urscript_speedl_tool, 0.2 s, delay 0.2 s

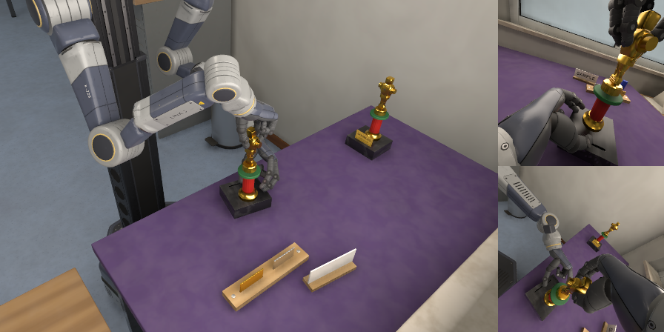R 31 554 743, 0 100 0, 66 0 75, 21, tips 15 29 124, 23 65 125, 6 65 126, -10 43 56, -22 42 51. L 43 722 778, -33 56 -76, -87 12 47, 53, tips 13 -13 124, 24 -80 126, 4 -82 126, -10 -40 66, -21 -39 60. Base. Camera 774, 3 65 76, 100 -5 0

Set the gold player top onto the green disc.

speedl(in_tool([0.002, 0.000, 0.002, 0.00, 0.01, 1.24]), a=5) # right
rq_move(239) # right
set_thumb([0.000, 0.000, 0.000]) # right
set_index([0.000, 0.000, 0.000]) # right
set_middle([0.000, 0.000, 0.000]) # right
set_ring([0.000, 0.000, 0.000]) # right
set_little([0.000, 0.000, 0.000]) # right
speedl(in_tool([0.000, 0.000, 0.000, 0.00, 0.00, 0.00]), a=5) # left
rq_move(115) # left
set_thumb([0.000, 0.000, 0.000]) # left
set_index([0.000, 0.000, 0.000]) # left
set_middle([0.005, 0.003, 0.000]) # left
set_ring([0.000, 0.000, 0.000]) # left
set_little([0.000, 0.000, 0.000]) # left
set_base([0.000, 0.000, 0.00])
